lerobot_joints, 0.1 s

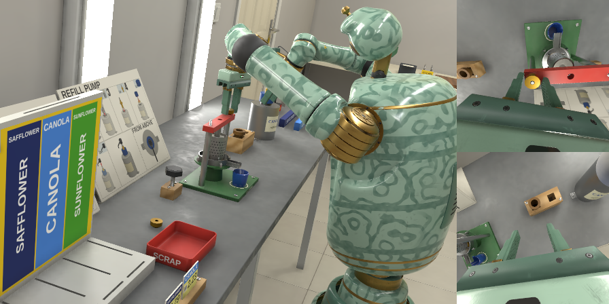R joints 123 65 -94 124 -130 103 29, 515 -288 213, 42 -2 -91, -5 -100 0, 56. L joints 128 -4 -106 65 -93 103 -156, 542 -55 207, 0 1 -100, 14 99 1, 37. Torso joints 212. Base. Camera -173 1468 639, 39 -86 -32, -88 -46 15
{"right_j1.pos": 123.4, "right_j2.pos": 65.2, "right_j3.pos": -93.6, "right_j4.pos": 123.6, "right_j5.pos": -129.6, "right_j6.pos": 102.8, "right_j7.pos": 29.4, "right_grip.pos": 51, "left_j1.pos": 127.8, "left_j2.pos": -3.9, "left_j3.pos": -106.1, "left_j4.pos": 64.9, "left_j5.pos": -93.4, "left_j6.pos": 103.3, "left_j7.pos": -156.3, "left_grip.pos": 34, "t1.pos": 211.5, "forward.pos": 0.0, "left.pos": 0.0, "turn_left.pos": 0.0}

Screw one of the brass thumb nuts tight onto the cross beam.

{"right_j1.pos": 123.4, "right_j2.pos": 65.2, "right_j3.pos": -93.6, "right_j4.pos": 123.6, "right_j5.pos": -129.6, "right_j6.pos": 102.8, "right_j7.pos": 29.4, "right_grip.pos": 51, "left_j1.pos": 127.6, "left_j2.pos": -4.0, "left_j3.pos": -105.9, "left_j4.pos": 64.5, "left_j5.pos": -93.7, "left_j6.pos": 103.6, "left_j7.pos": -131.0, "left_grip.pos": 40, "t1.pos": 211.5, "forward.pos": 0.0, "left.pos": -0.2, "turn_left.pos": 0.0}
